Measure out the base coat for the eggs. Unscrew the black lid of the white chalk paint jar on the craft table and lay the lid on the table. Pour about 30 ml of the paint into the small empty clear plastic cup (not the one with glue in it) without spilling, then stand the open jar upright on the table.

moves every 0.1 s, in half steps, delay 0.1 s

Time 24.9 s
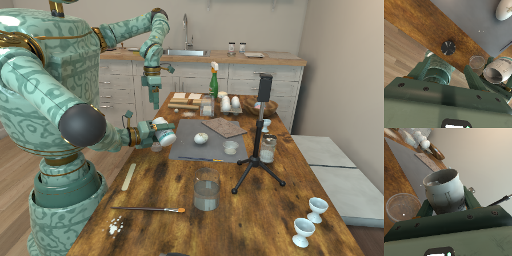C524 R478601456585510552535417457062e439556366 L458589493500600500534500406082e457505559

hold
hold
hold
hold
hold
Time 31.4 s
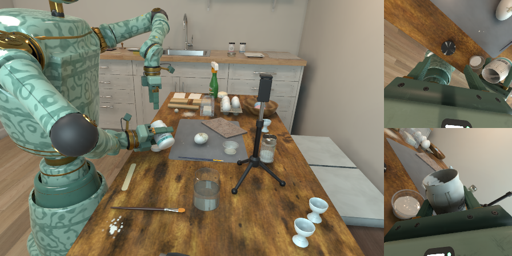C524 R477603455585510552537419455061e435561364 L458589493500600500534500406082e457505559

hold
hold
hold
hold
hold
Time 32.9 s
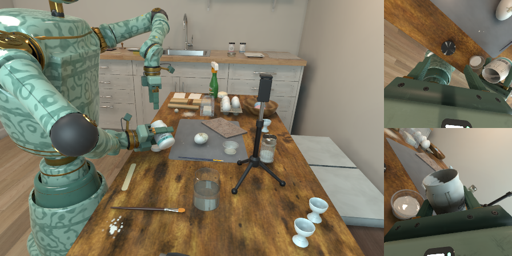C524 R477603455585510552537419455061e435561364 L458589493500600500534500406082e457505559

hold
hold
hold
hold
hold
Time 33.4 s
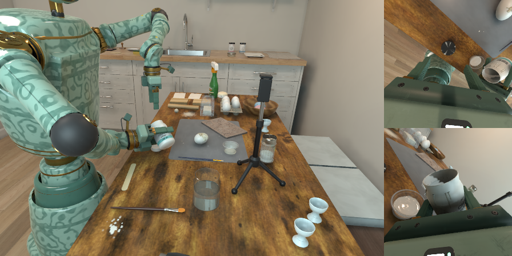C524 R477603455585510552537419455061e435561364 L458589493500600500534500406082e457505559

hold
hold
hold
hold
hold
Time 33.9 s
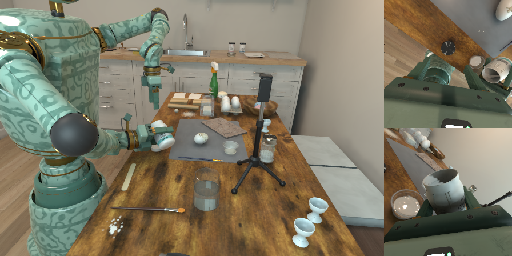C524 R477603455585510552537419455061e435561364 L458589493500600500534500406082e457505559

R497498501507500505500
R497496501513500512500
R498494499524500521500
R501492498533500526500e495492487
R501494498538500528500e491492485
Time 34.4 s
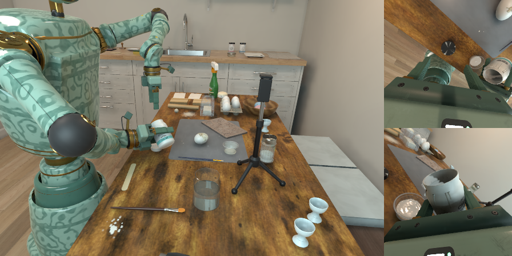C524 R477603455584512553544427447061e434560362 L458589493500600500534500406082e457505559

R500496496540500529500
R494500483539500531500
R489504469539500531500
R480510449539498531500
R471516434539498531500
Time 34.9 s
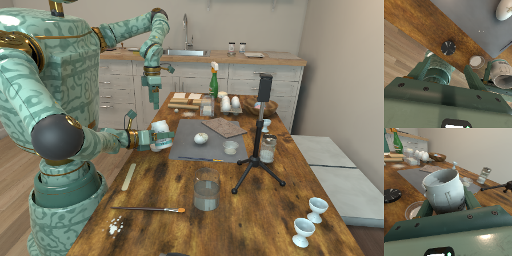C524 R476603451580516558559465427061e429559356 L458589493500600500534500406082e457505559

R471524434534500527500
R476532447526500521500e459496468
R487536469514500512500e481504488 L499498502
R496534488507500505500
R499524497
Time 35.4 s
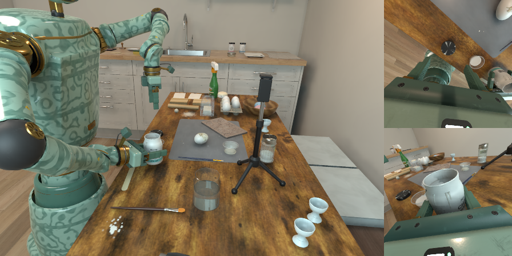C524 R470610437576518562564499423061e417557345 L458589493500600500534500406082e457505559

R498512499
R500504500
hold
hold
hold
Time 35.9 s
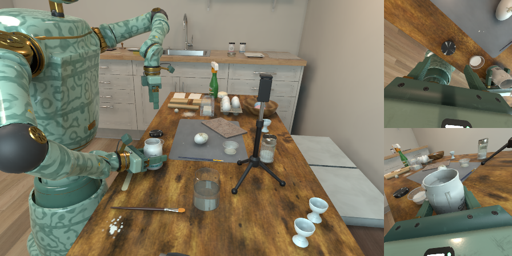C524 R470614437576517563564500423061e417559346 L458589493500600500534500406082e457505559

hold
hold
R498498499500500500531
hold
hold
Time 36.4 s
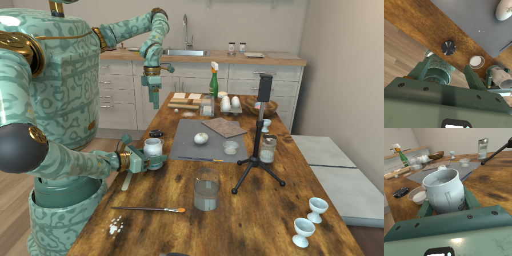C524 R470614437576517563564500423071e417559346 L458589493500600500534500406082e457505559

R499500502
R494500498
R487496490
R472492478
R458490466
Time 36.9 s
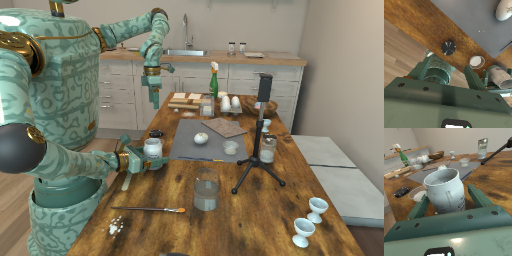C524 R469613436576517563564500423092e416559345 L458589493500600500534500406082e457505559

R446484458
R441474454e432472459
R444462458e426464459
R450448463e420458463
R463446470e428458471
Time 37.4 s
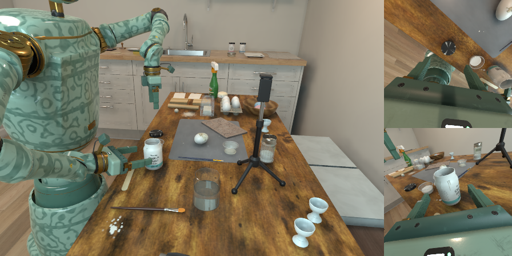C524 R456608425576518562563500423092e401552336 L458589493500600500534500406082e457505559

R474456479
R485474490
L500500500
hold
hold
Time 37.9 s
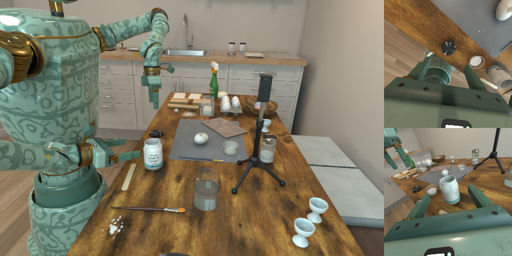C524 R450599420576518563563500423092e389545331 L458589493500600500534500406082e457505559

hold
hold
R498500499
hold
hold
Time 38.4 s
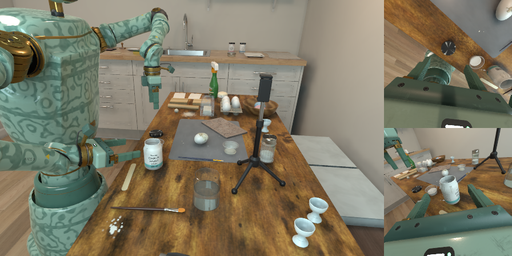C524 R450599420576517563564500423092e389545331 L458589493500600500534500406082e457505559

hold
hold
hold
hold
hold
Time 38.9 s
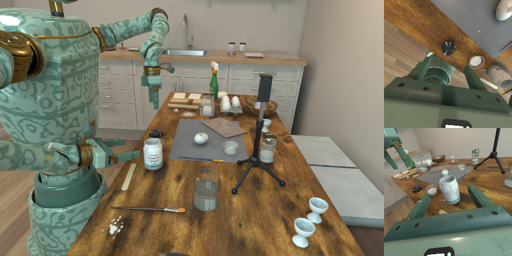C524 R450599420576517563564500423092e389545331 L458589493500600500534500406082e457505559

hold
hold
hold
hold
hold
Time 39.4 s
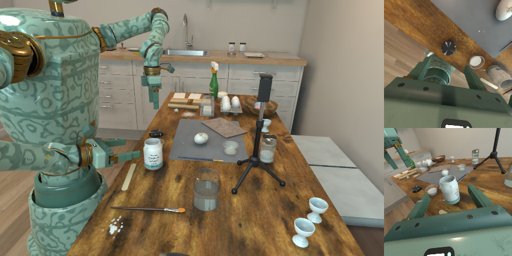C524 R450599420576517563564500423092e389545331 L458589493500600500534500406082e457505559

hold
hold
hold
hold
hold
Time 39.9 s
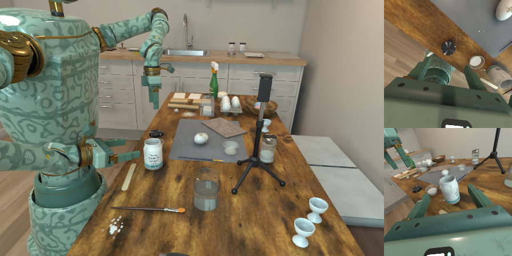C524 R450599420576517563564500423092e389545331 L458589493500600500534500406082e457505559

hold
hold
hold
hold
hold
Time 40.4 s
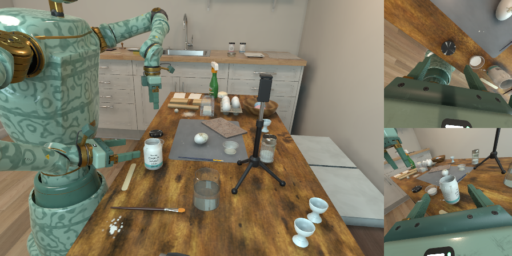C524 R450599420576517563564500423092e389545331 L458589493500600500534500406082e457505559

hold
hold
hold
hold
hold
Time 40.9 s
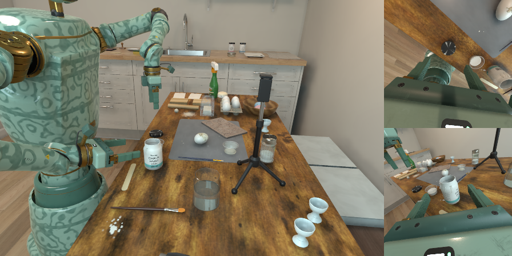C524 R450599420576517563564500423092e389545331 L458589493500600500534500406082e457505559

done
